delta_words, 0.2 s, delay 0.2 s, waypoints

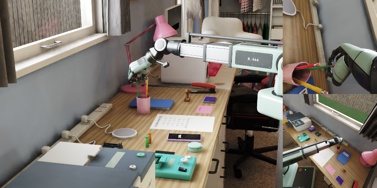R -40 510 2034, -21 85 48, -93 -2 -37, 0, tips 18 35 106, 22 53 108, 6 43 71, -9 35 65. Camera 1423, -1 27 96, 100 2 0

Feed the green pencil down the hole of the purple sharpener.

R right 3 up 77 near 1t501507496i499493496m500500500r500500500
